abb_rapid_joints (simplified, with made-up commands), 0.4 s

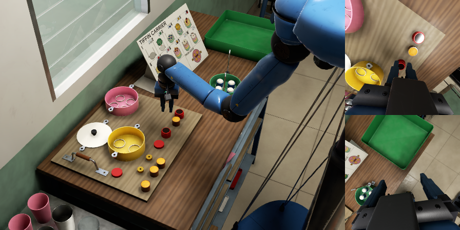R joints 20 18 115 0 -108 0, 547 -386 1149, 40 -15 -91, -34 -94 0, 94. L joints 10 18 85 0 -103 -56, 538 299 976, 0 0 -100, -72 -70 0, 22. Torso joints 832. Base. Camera -475 1077 2122, 57 -46 -68, -62 -78 0
T_ROB_R: MoveAbsJ [20.0,17.8,115.3,0.0,-108.1,0.0], v10, fine, tool0;
T_ROB_R: g_MoveTo 94.0;
T_ROB_L: MoveAbsJ [10.4,18.2,84.9,0.1,-103.2,-56.3], v10, fine, tool0;
T_ROB_L: g_MoveTo 21.9;
Set_torso [831.9];
Set_base [0.0,0.0,0.0];

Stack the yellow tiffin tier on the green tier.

T_ROB_L: MoveAbsJ [22.4,17.4,84.7,-0.2,-102.3,-79.2], v300, fine, tool0;
Set_base [0.0,-0.1,0.0];
